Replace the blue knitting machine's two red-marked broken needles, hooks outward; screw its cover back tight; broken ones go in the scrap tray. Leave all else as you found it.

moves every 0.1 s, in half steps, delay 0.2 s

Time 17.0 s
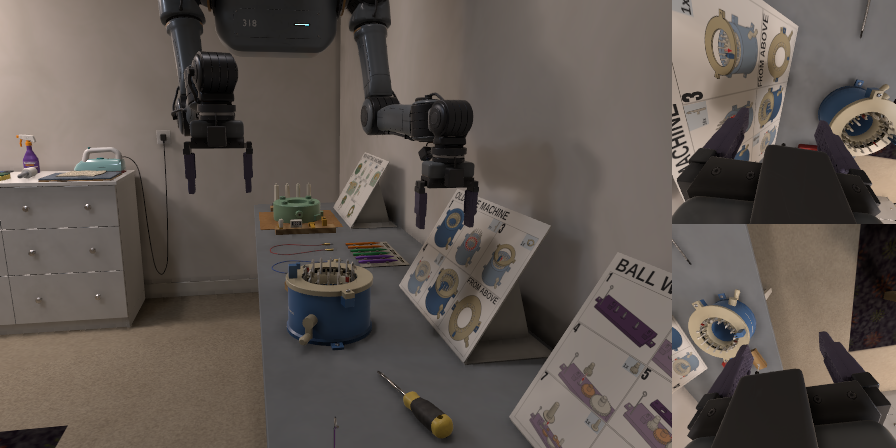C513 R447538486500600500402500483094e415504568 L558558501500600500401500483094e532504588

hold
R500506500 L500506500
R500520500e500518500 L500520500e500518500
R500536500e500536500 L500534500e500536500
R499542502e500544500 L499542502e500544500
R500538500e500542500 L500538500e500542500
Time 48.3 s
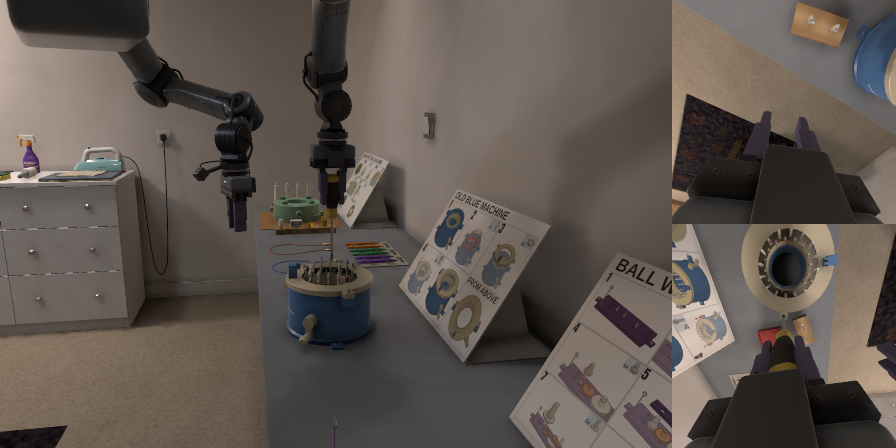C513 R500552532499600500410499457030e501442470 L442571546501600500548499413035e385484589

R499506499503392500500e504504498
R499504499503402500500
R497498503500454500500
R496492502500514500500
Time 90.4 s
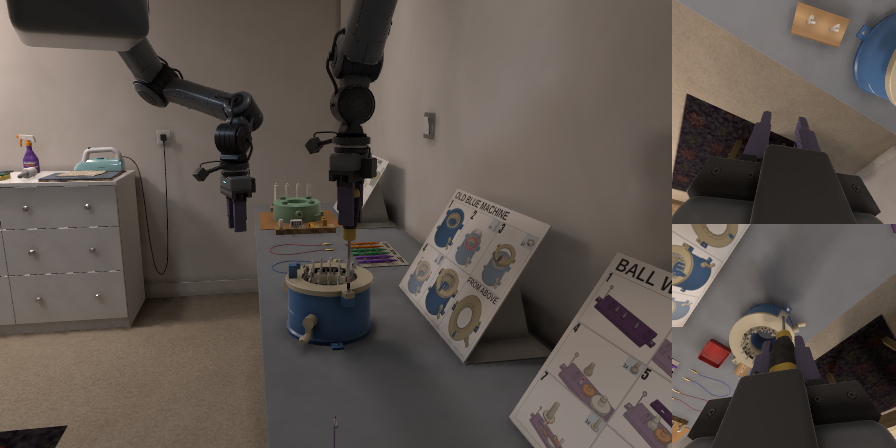C513 R509551482500600500449500414030e523437424 L442571546501600500548500413035e385484589

R497500500499608499500
R496500499500608500500
R500500503500608500500e499520489
R500500500500608500500
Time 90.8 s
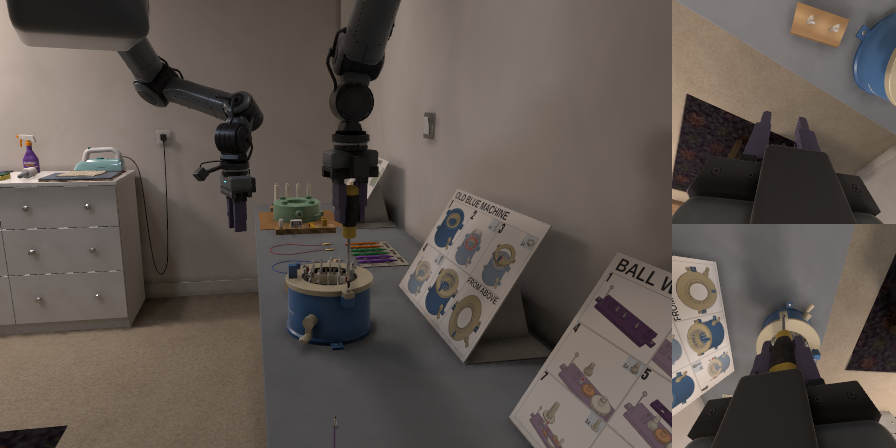C513 R509551482500600500403500477030e523444420 L442571546501600500548499413035e385484589

R499500501500608500500e498518493
R497500500500608500500e498512496
R500500500500608500500
R500500500500608500500
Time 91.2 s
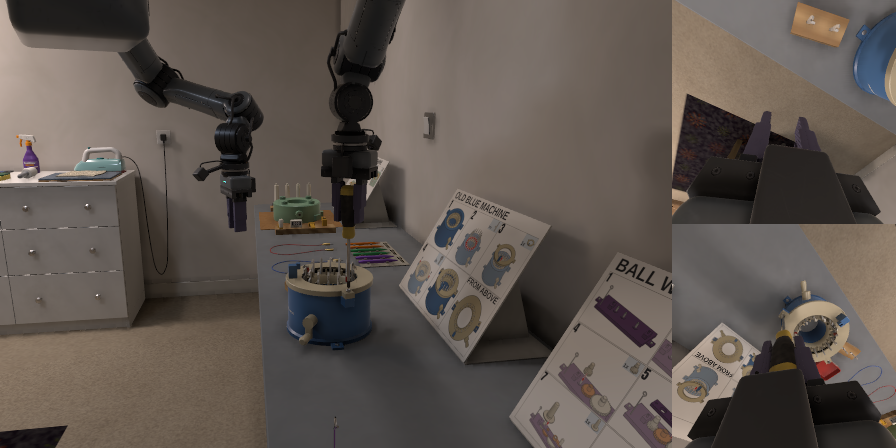C513 R508551482500600500418500557030e523447419 L442571546501600500548499413035e385484589

R499500501500608500500
R502500504499608501500e496520499
R503500503499608501500
R500500506499608499500e500502500
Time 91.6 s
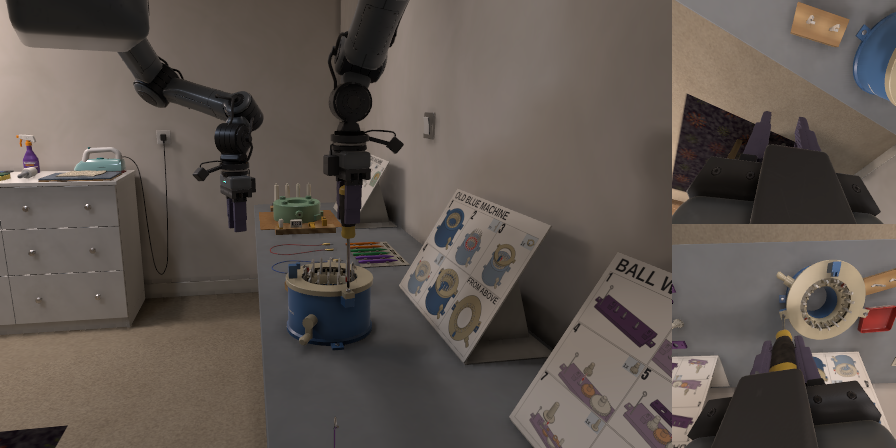C513 R508551482500600500487500599030e522452417 L442571546501600500548499413035e385484589

R499500501499610499500e500498506
R501498501500608500500
R500500497500608500500e500498500
R501500499500608500500
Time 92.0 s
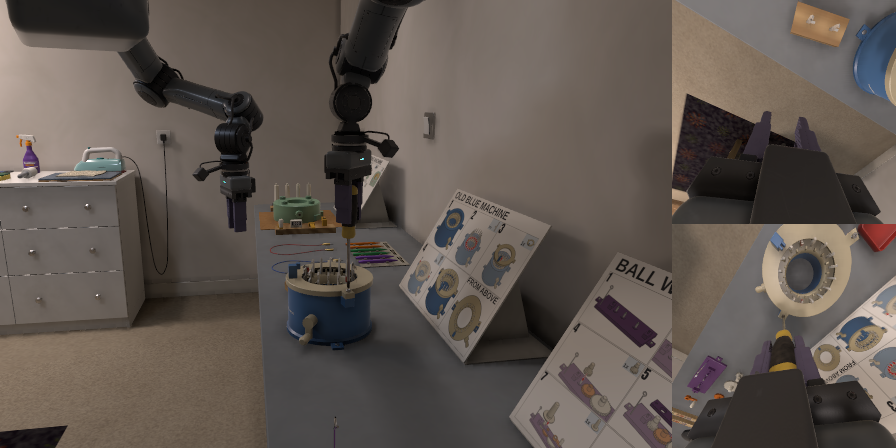C513 R509551483500600500566500576030e521454417 L442571546501600500548500413035e385484589

R503498503500608500500e500502500
R501500501499608501500e502494504
R501500499500604500500
R503506500500580500500
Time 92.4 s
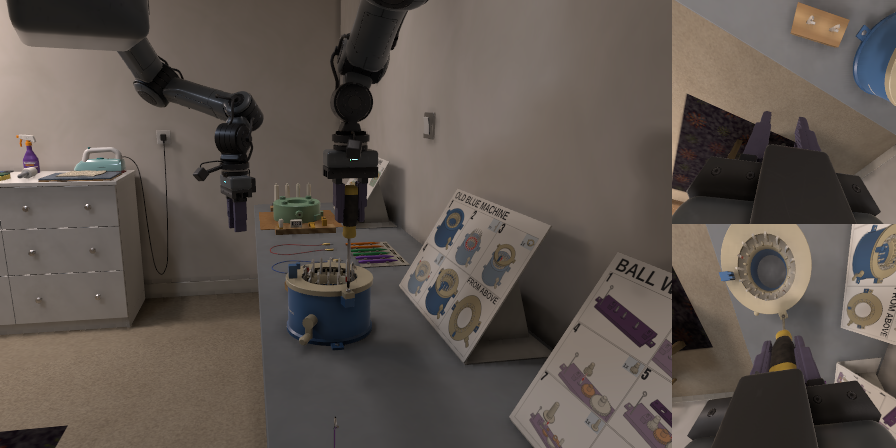C513 R509551483500600500600500502030e521453417 L442571546501600500548499413035e385484589

R499514499500548500500e497512500
R500510500500524500500
hold
hold
